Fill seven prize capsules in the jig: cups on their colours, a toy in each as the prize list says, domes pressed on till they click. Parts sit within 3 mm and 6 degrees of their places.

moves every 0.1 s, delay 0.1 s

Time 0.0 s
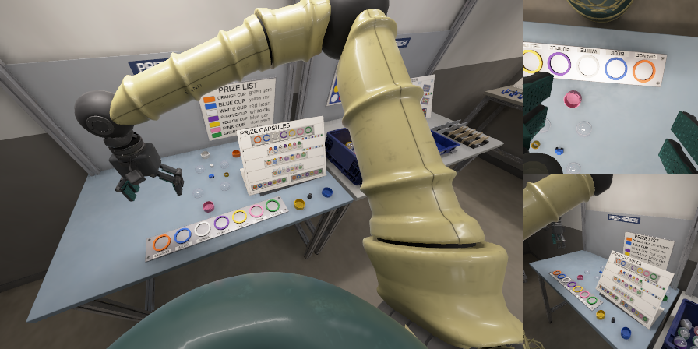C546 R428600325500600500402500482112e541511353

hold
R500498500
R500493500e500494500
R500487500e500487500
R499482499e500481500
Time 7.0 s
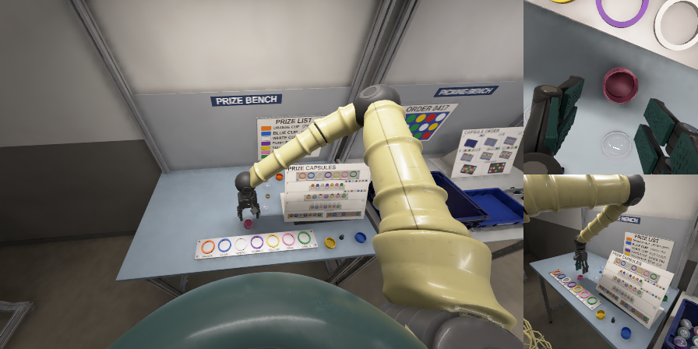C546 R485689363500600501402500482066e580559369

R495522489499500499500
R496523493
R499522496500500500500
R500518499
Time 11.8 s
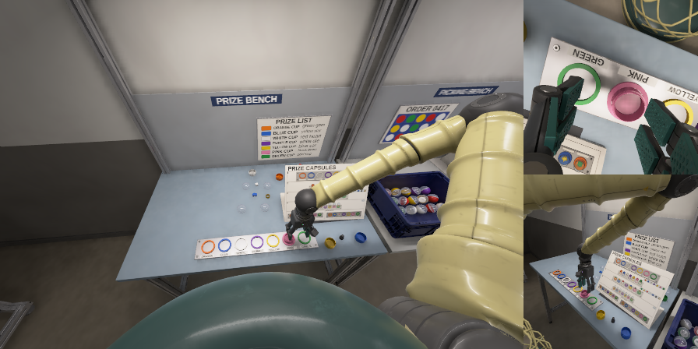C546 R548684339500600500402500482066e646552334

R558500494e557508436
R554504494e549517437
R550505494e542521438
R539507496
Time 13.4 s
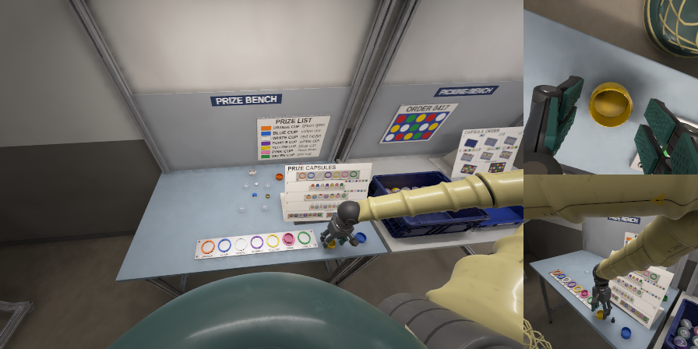C546 R583701336500600500402500482066e669565308

R499503500
hold
hold
hold
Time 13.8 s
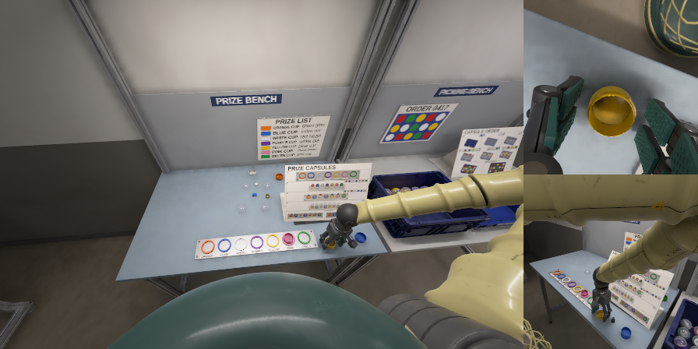C546 R583703336500600500402500482066e669565309

hold
R500499500500500500476
hold
hold
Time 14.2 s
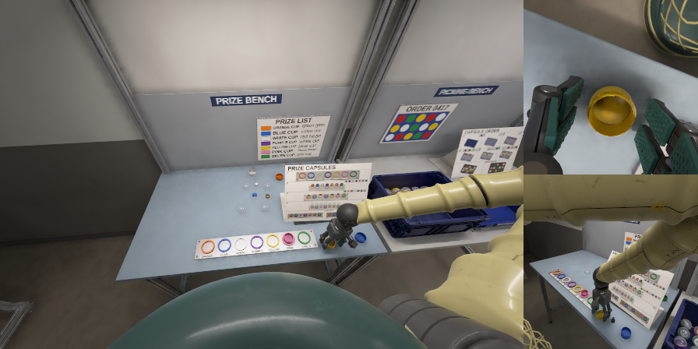C546 R583702336500600500402500482052e669565308

hold
R499494500
R499484500500500500496
R492471500
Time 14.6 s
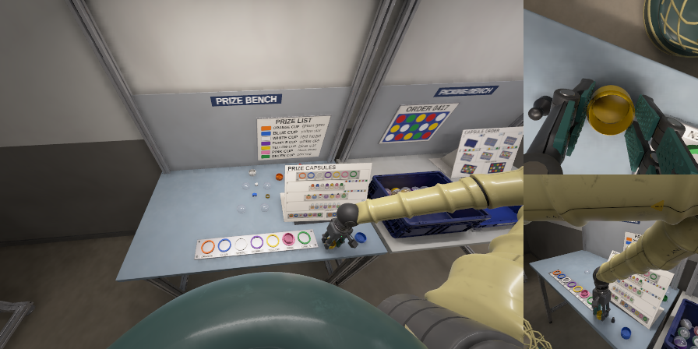C546 R583701336500600500402500482044e670564305

R478460500e497486500
R463462502e482478525
R450474503e463475551
R442486503e451478564
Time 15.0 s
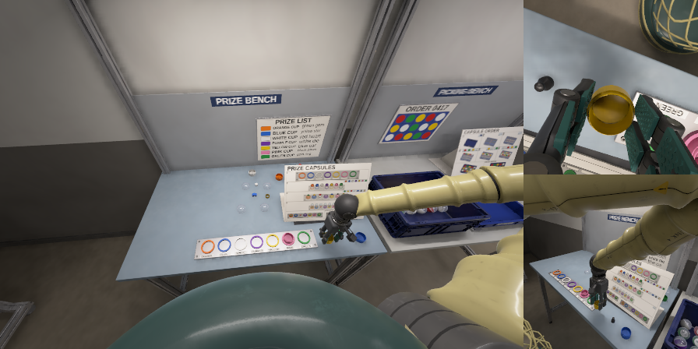C546 R574687337500600501402500482044e667559309

R438494503500500500500e444488566
R436498502e438496564
R435502502e437501558
R434503503e435504552
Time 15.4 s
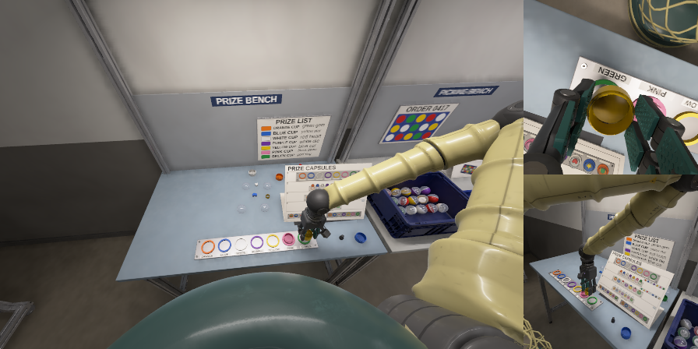C546 R548683337501600501402502482044e642552337

R436504503e436507545
R443505502e445510535
R459507500
R476507500
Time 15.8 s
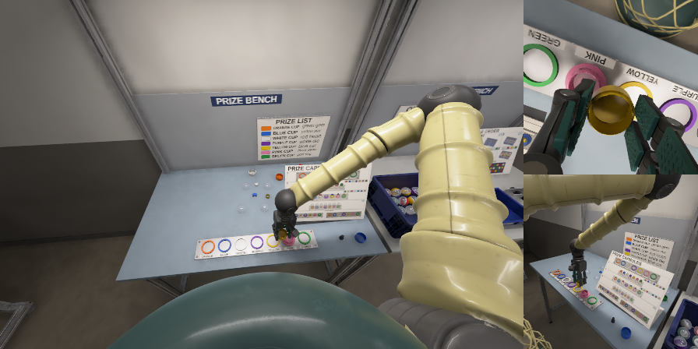C546 R519685337501600500402501482044e611555359

R490504500500500501500
R497502500
hold
hold
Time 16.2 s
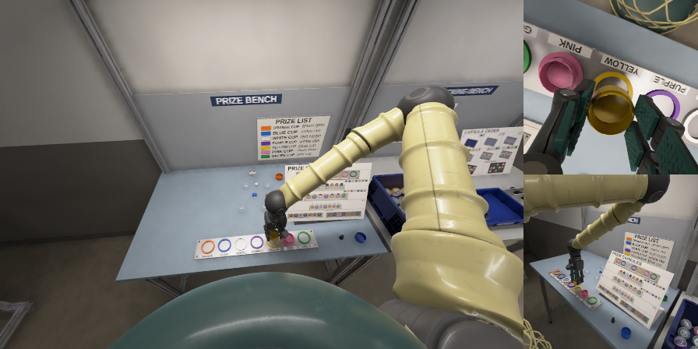C546 R515687337500600500402500482044e607556360

R499509501
R499520501
R499523500
R500522500
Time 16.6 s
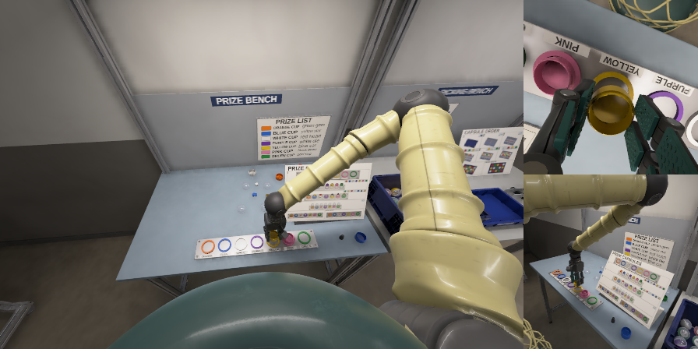C546 R515691338500600500402500482044e606559362

R500519499e499518503
R500515499500500500514e499516502
R500509500e499506502
Re498501501
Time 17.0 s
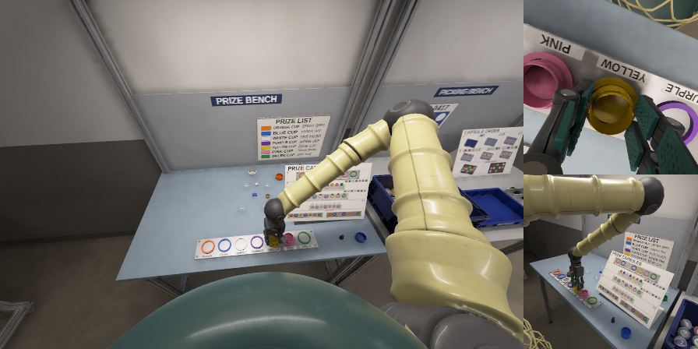C546 R515700338500600500402500482054e604566363

hold
hold
hold
hold
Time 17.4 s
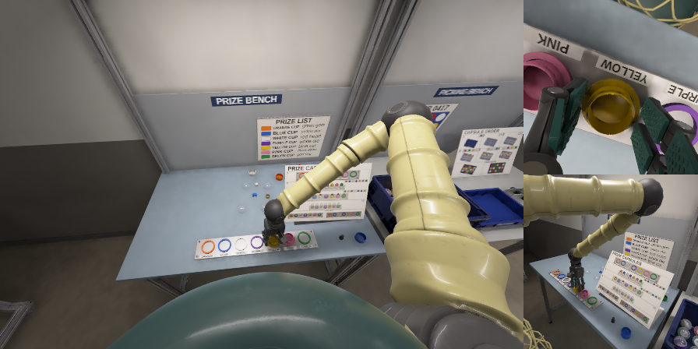C546 R515701338500600500402500482058e604566364

R499488500
R499476502500500500508
R499467517e509472492
R498464534500501500500e513471489
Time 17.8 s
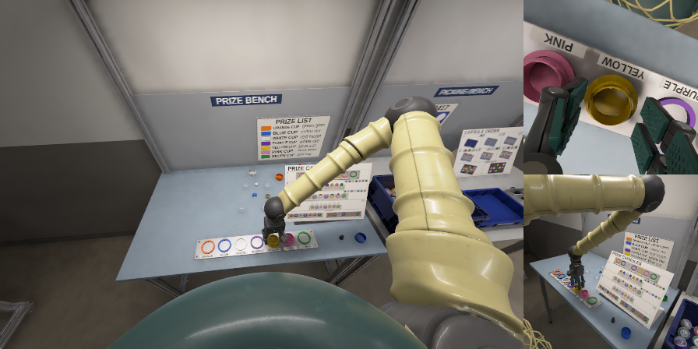C546 R515695338500600500402500482058e605562362

R496471551e507474492
R494483561500501500500e500485497
R492491566500501500500e495494501
R491496567500502500500e490501504
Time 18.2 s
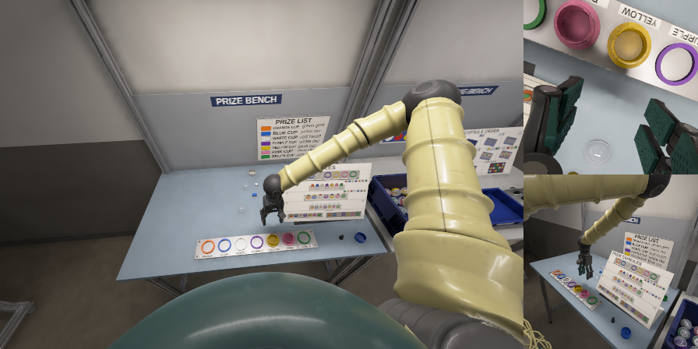C546 R513683358500600500401500483066e608552359

R490498567e486505507
R491499567e485509508
R492500568501501500500
R496502567
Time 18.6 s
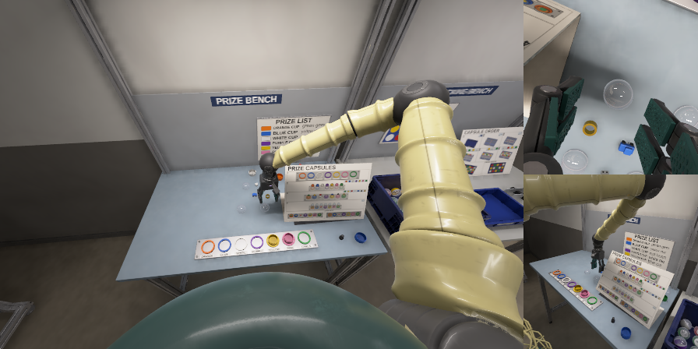C546 R508682387500600499401500485066e603553362

R502502567501501500500
R508503566501501500500
R519504563501502500500
R529505559
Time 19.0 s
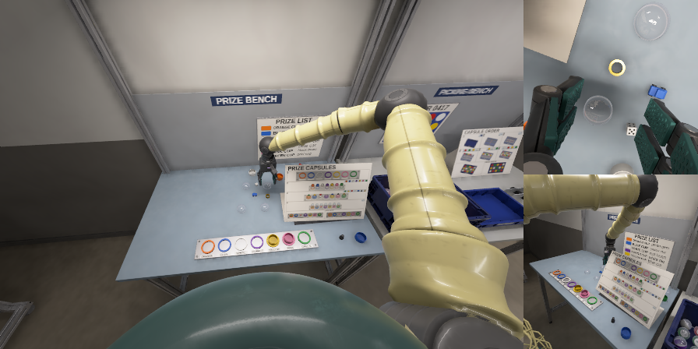C546 R509682420500600499401499486066e596562366

R537506552502501499500
R539507543502501499500
R533508529
R523508517
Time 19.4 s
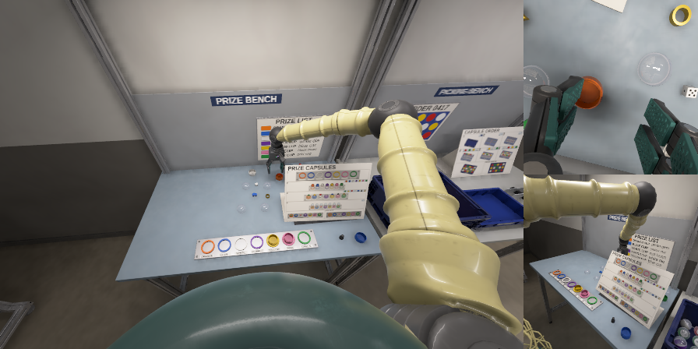C546 R522684440500600499401500488066e597568366

R511505507
R503502501
R500500499
hold
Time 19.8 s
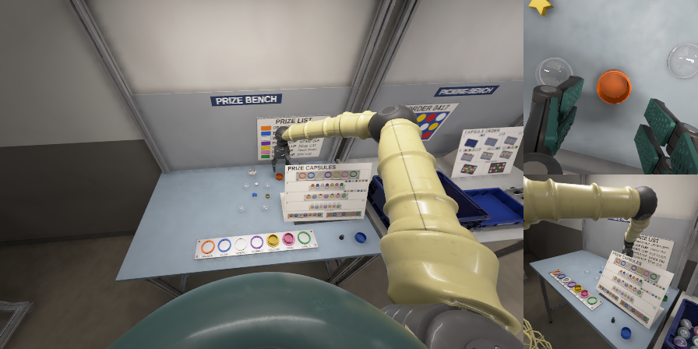C546 R528687445500600500401500488066e598570366

R500501499
R499510497
R499519495
R499525495
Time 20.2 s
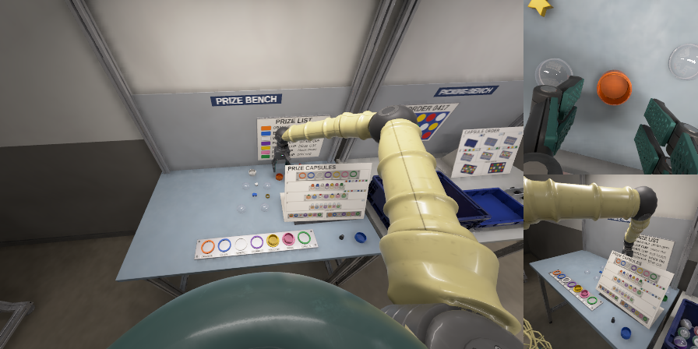C546 R528688444500600500401500488066e598571366

R499525496
R499524497
R500519499
R500511499
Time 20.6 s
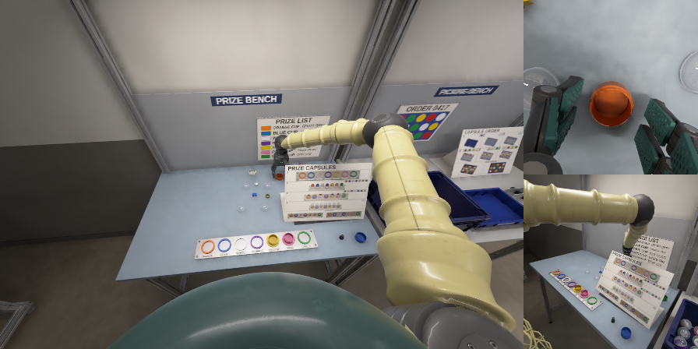C546 R528700442500600500401500488066e596579367

hold
hold
hold
hold
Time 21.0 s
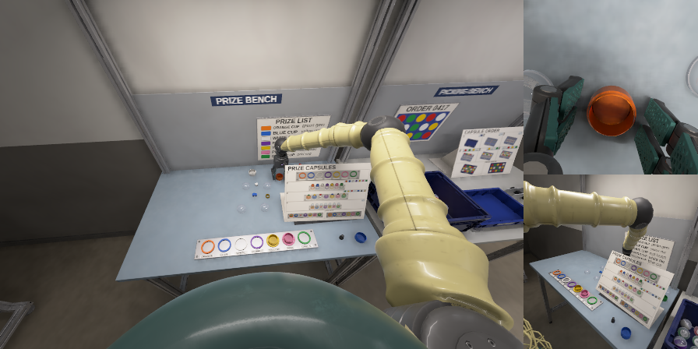C546 R528702442500600500401500488066e596579367

hold
R500499500500500500476
hold
hold
R499500500
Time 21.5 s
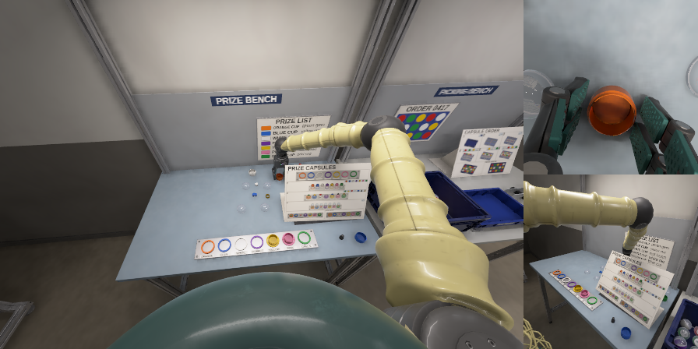C546 R528702443500600500401500488045e596579367

R499494500
R499483500500500500496
R493470494
R482461483
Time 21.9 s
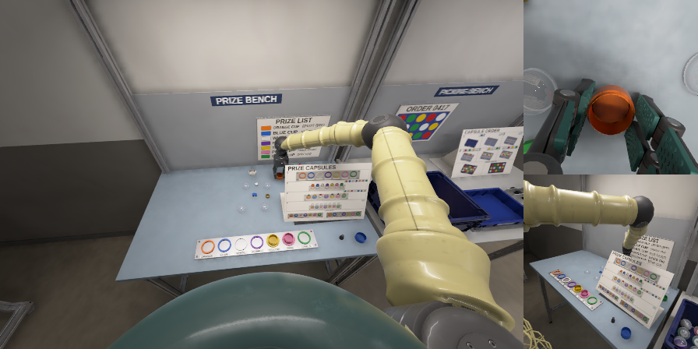C546 R528697442500600500401500488044e597574366

R470462472
R459472461
R453483454
R453490452e483481503
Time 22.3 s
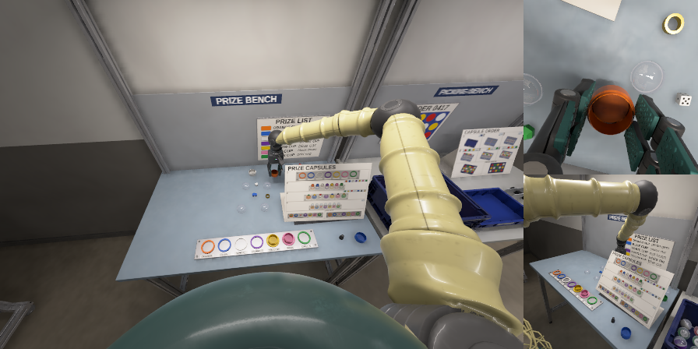C546 R514683429500600501401501488044e596563366

R454494450e480484504
R455497448e479487504
R456499447e475491505
R457501447e473492505
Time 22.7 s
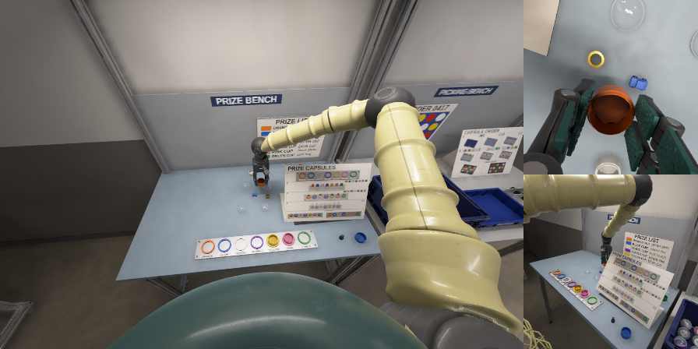C546 R497681409501600501401501488044e589558367

R458502446e471493505
R460503445e468495505
R461503444
R461503445
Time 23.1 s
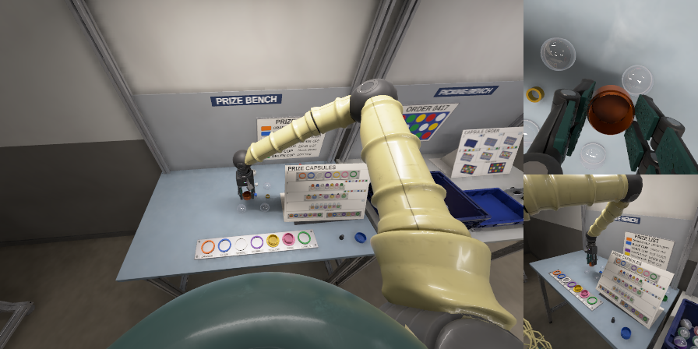C546 R477682382501600501401501488044e572554369

R461502445
R461502444
R461502445
R461502445
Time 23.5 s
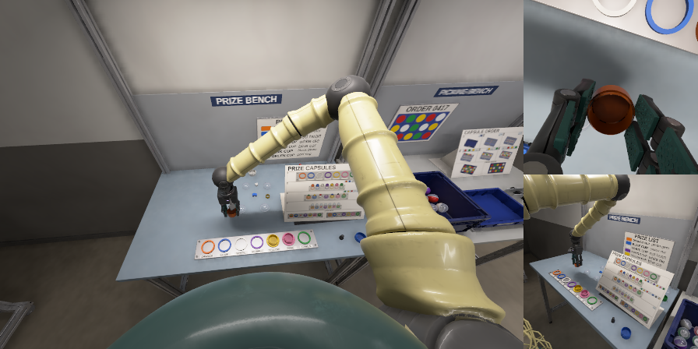C546 R460683358501600501401501488044e553553370

R461503448
R461504450
R467505459
R477507472
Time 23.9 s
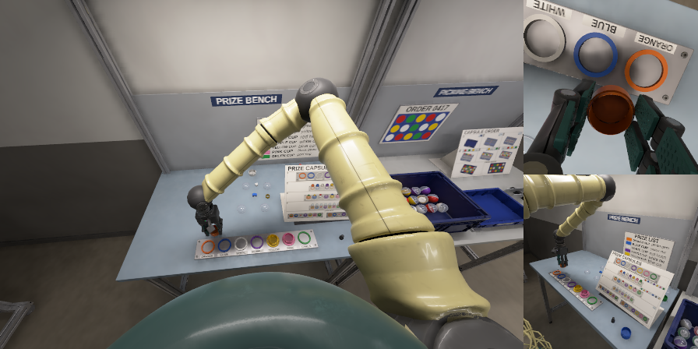C546 R444685335501600500401501488044e532555368

R488506486
R496503495
hold
hold
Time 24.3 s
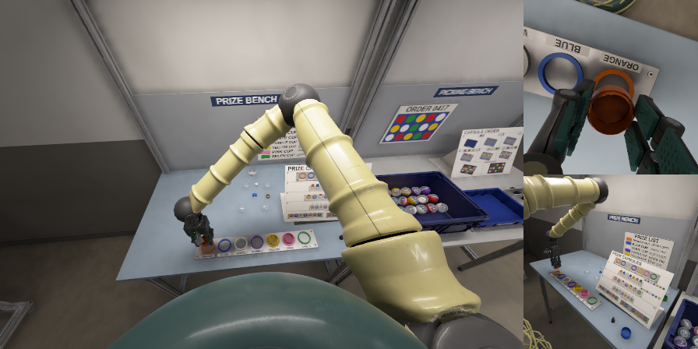C546 R439687329500600500401500488044e528557367

R499510499
R499520499
R499523499
R500521499
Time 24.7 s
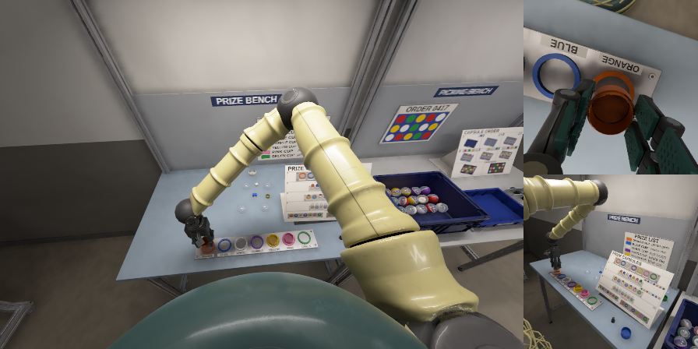C546 R439691329500600500401500488044e526560368

R500518499
R500516499500501500514
R500510500
hold
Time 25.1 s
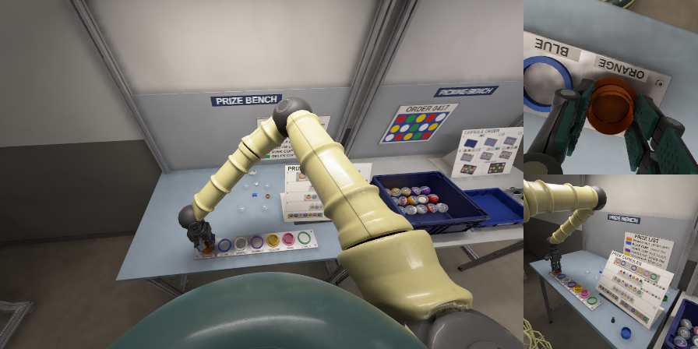C546 R439700329500600500401500489046e524566368

hold
hold
hold
hold
